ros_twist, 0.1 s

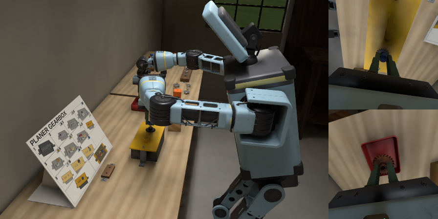R 611 -455 87, 1 0 -100, -100 1 -1, 21. L 472 -29 136, 0 1 -100, 100 -2 0, 20. Base. Camera 231 1200 815, 13 -89 -44, -99 -16 4

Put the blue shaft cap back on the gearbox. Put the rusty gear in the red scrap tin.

right_twist: {linear: {x: 0.000, y: 0.000, z: 0.000}, angular: {x: 0.00, y: 0.00, z: 0.00}}
right_gripper: {position: 0.000}
left_twist: {linear: {x: 0.001, y: -0.032, z: -0.006}, angular: {x: 0.00, y: 0.00, z: 0.00}}
left_gripper: {position: 0.000}
cmd_vel: {linear: {x: 0.000, y: 0.000}, angular: {z: 0.00}}
